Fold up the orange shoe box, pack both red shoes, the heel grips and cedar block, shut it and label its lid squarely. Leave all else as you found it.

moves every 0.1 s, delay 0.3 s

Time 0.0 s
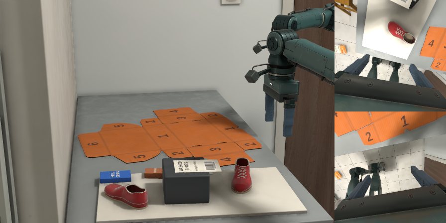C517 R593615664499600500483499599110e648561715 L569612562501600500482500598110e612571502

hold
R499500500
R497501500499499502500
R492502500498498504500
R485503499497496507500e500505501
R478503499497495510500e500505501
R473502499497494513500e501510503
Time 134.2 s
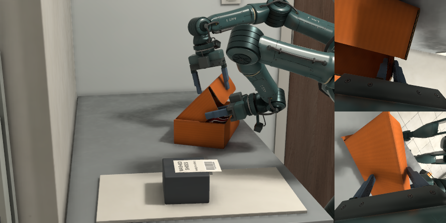C517 R538616671522597493591477467087e595555705 L530628641410531529470503405016e549561578

L519498492492501482500e508481481
L516498488486508488500e510479479
L514499481479517495500e513476477
L509499476476521499500e512483468
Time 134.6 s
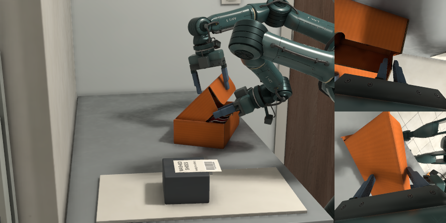C517 R538616671521597493591477467087e595555705 L537627638417548527470502405016e550555573

R501504500 L502498474476521500500e509498456
R503507500500500502500 L495498474476521499500e509509448
R505510499502500506500 L490496475476522499500e511514448
R505512499503500508500 L488492477476522500500e512515453
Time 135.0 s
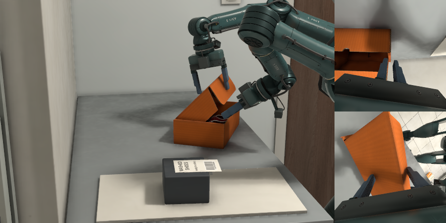C517 R538616671521597493591477467088e595555705 L543626630428564527451481415016e555547562

R505512499503500508493 L488491479477520500500e513509465
R505511499503500508500 L492494488485513500500e509503482
R505511499502500507500 L496497496
R503508500501500504500 L499500500499501500500
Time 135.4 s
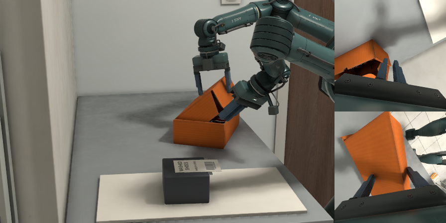C517 R539618671513599496593487466088e597552708 L540624620437574525428457445016e559552540

hold
hold
hold
hold
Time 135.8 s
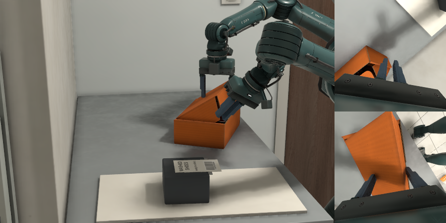C517 R541621670501600500594499466082e601549711 L538622617440577522423451460016e561553535

hold
L499501500
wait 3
R503507500501500503500
R504512500503500508500
R504515500504500511500
R503515500504501511500
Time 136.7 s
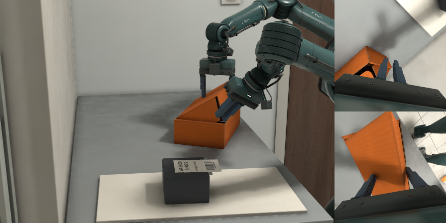C517 R541622670500600500594500466082e601548712 L538623617440577522423451460016e561553535

R503513500503501508500
R502510500501500505519
R503509500499500498500
R503509500498500493500
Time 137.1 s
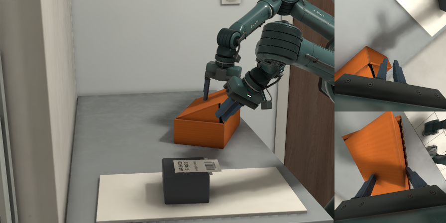C517 R542626670485599505593516466082e603545712 L538623617440577522423451460016e561553535

R503510499497500490500e492511499
R502510499497500490500
R501509499497500490500
R500509500497500491500
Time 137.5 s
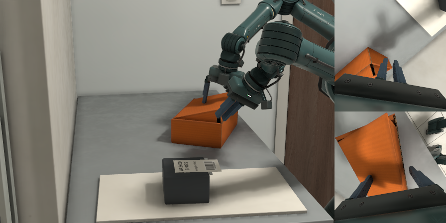C517 R543630669486599505593515466101e602546712 L538623617440577522423451460016e561553535

R500506500498500494500
R500503500499500497500
hold
hold
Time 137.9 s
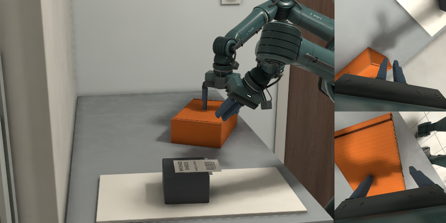C517 R544633669497600501594503465101e600551712 L538623617440577522423451460016e561553536

R501489500 L493499480496502503516e508515477
R501474501499499499479 L487498459492503505500e519531455
R500461503498500500500 L485498449491504506500e529540446
R503460509495500501500 L485498450491504507500e535541450
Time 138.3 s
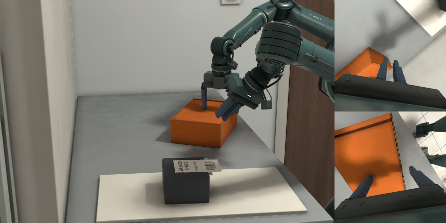C517 R544633669499600500594501465101e600551712 L538622616439576522423450461017e562555532

R506470524488500504500 L485499450491504507500e542539454
R509481536482500507500 L485498449491504507500
R511489543479500508500 L485498450491503507500
R511493543478500508500 L485498450491503507500
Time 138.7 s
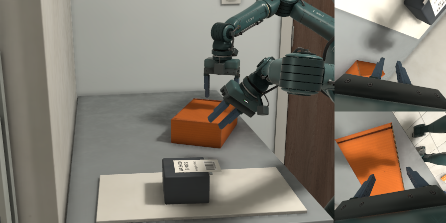C517 R545618672498600495594500466080e608546720 L531622595434573517426439472032e576572510

R511495544478500507500 L484498449490504507500
R511494544479500507500e545530537 L485498450490504507500
R511494545479500508500e542529529 L485499450491504507500
R510495541480500508500 L485498450491504507500
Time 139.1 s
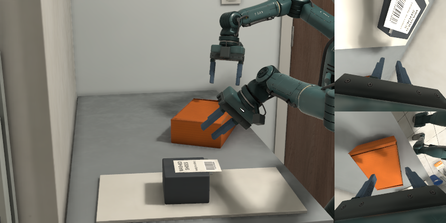C517 R549614688487594469594501465080e623553739 L525621577428568512431430483032e592583500

R507497526488500505500 L485498449490504507500e535519499
R502499509 L487499454491503506500e529515500
R500499500500499500500 L492499470495502504500
R500500499
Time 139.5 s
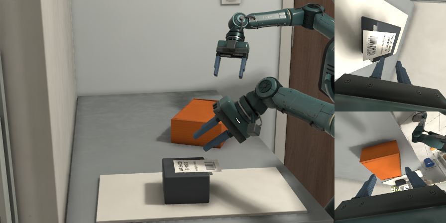C517 R554611706476578442594502465080e641566752 L518620555422562509438422497032e611595495

hold
L500500501
hold
hold
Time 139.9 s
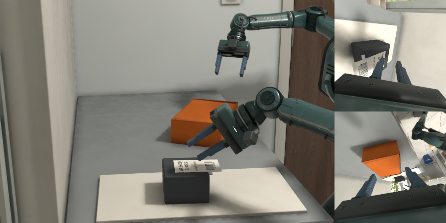C517 R555611709476575439594502465080e643567752 L515620542419558507443418505032e619599495

B500498501
B499493504
B498486509
L500499501 B496478514
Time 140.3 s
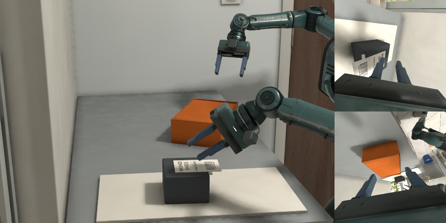C517 R555611709476576439594502465080e643567752 L515620543418558507443418505032e619599495

B496472518
B495469520
B495467521
B495467521
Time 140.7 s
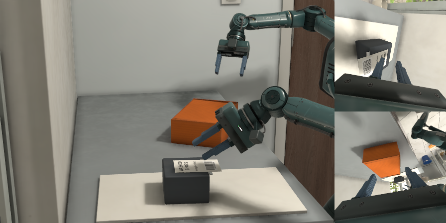C517 R556611711477576439595502468080e642567757 L519620544418558505443418504032e625599499

B496469520
B496473517
B497478514
B498485510
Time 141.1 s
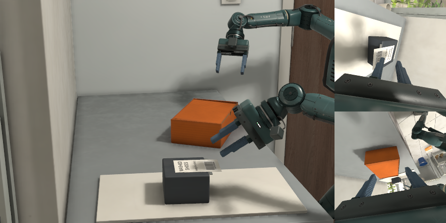C517 R557611717481576437596502474080e641567768 L531620548418557500443418500032e639599510

B499493505
hold
hold
hold
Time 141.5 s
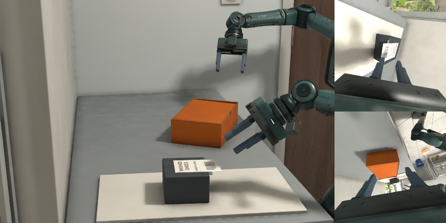C517 R558611722484576437597502478080e639567776 L538620552418557496443418498032e648599518

hold
L500516500
L498532501
L490533500
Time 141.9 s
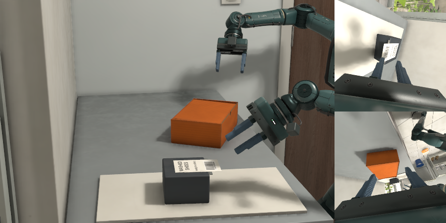C517 R557611722484576437598502478080e639567776 L539620552418558496443418497032e649599519

L482524499
L480513499
L481505500
L484495500
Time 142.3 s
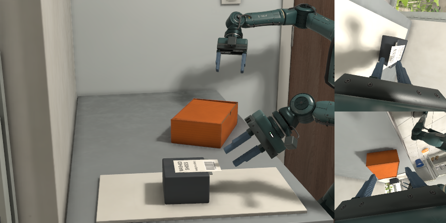C517 R557611722484576437598502478080e639567777 L536631552418557496443418497032e645597518

L489488500
L495490499
L498496500
hold
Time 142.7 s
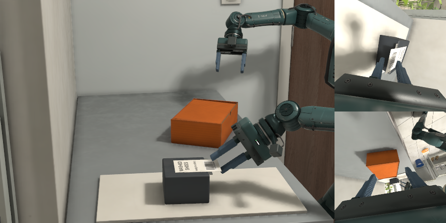C517 R557611722484576437598502478080e639567777 L528632552418558496443418497032e638593518

L500500500501501500468
hold
L500500500500500500500
L500500500
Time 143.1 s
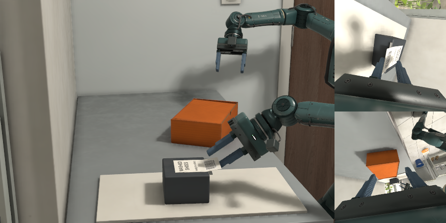C517 R557611722484576437598502478080e639567777 L527630552418558496442418497032e637593518

hold
hold
L500499500
L498492500
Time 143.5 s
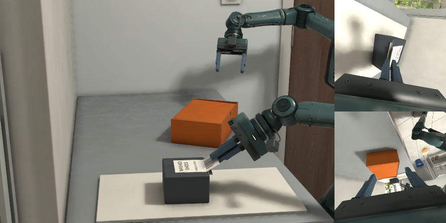C517 R557611722484576437598502478080e639567777 L527630552418558496442418497000e638593518

L496483500
L493477499
L491476499
L490475499
